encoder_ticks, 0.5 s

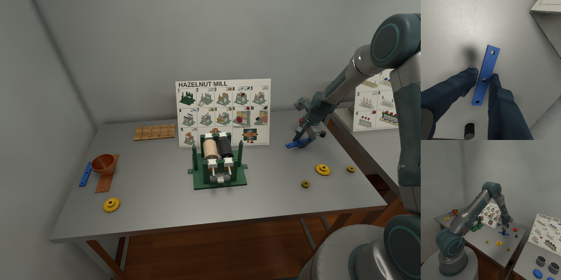R joints 8 46 102 17 20 51, 641 -61 15, 24 7 -97, 94 25 25, 27. Torso joints 192. Base. Camera -75 416 713, 74 -7 -67, -11 -99 -2
2139,2570,3204,2246,2274,2631,27,192,0,0,2048

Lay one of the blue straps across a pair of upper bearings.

2141,2575,3205,2264,2267,2613,22,192,0,0,2048
